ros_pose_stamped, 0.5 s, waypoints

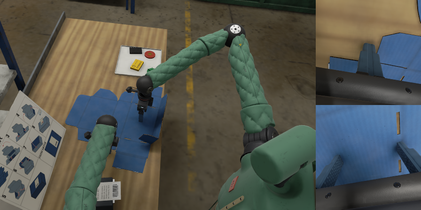R 649 -348 875, 0 0 -100, 14 -99 0, 100. L 716 -68 876, 0 0 -100, 14 -99 0, 0. Base. Camera 396 520 2019, 13 -63 -76, -95 -31 10
right_pose: {position: {x: 0.6485, y: -0.3485, z: 0.8749}, orientation: {x: 0.997, y: 0.072, z: 0.002, w: 0.000}}
right_gripper: {position: 0.0996}
left_pose: {position: {x: 0.7164, y: -0.0683, z: 0.8758}, orientation: {x: -0.997, y: -0.072, z: -0.001, w: 0.000}}
left_gripper: {position: 0.0000}
base: {forward: 0.0000, left: 0.0000, turn_left: 0.000}

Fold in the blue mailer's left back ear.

right_pose: {position: {x: 0.6476, y: -0.3493, z: 0.8671}, orientation: {x: 0.997, y: 0.072, z: 0.000, w: -0.001}}
right_gripper: {position: 0.1000}
left_pose: {position: {x: 0.7190, y: -0.0819, z: 0.8745}, orientation: {x: -0.997, y: -0.072, z: -0.006, w: -0.036}}
left_gripper: {position: 0.0002}
base: {forward: 0.0000, left: 0.0001, turn_left: 0.001}
